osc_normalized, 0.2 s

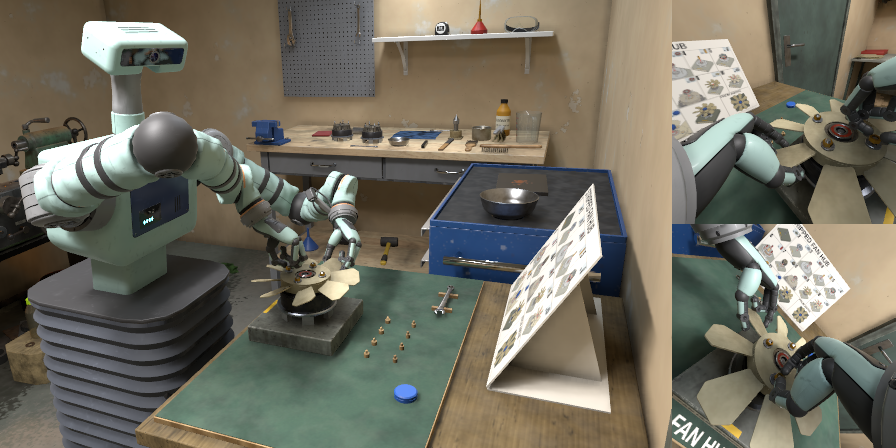R 395 -2 139, 1 1 -100, 100 -1 1, 0, tips 15 31 90, 15 50 91, 6 38 53. L 463 74 120, -26 -59 -76, -92 40 0, 19, tips 13 -18 104, 13 -62 105, 5 -36 63. Base. Camera 885 -912 583, -37 87 -32, 93 37 -4

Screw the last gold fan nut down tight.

[0.002, 0.002, 0.000, 0.003, -0.001, 0.042, 1.00, -0.002, -0.016, 0.010, -0.002, 0.012, 0.004, 0.000, 0.000, 0.000, 0.000, 0.000, 0.000, 0.000, 0.000, 0.000, 0.63, 0.000, 0.000, 0.000, 0.000, 0.000, 0.000, 0.000, 0.000, 0.000, 0.000, 0.000, 0.000]
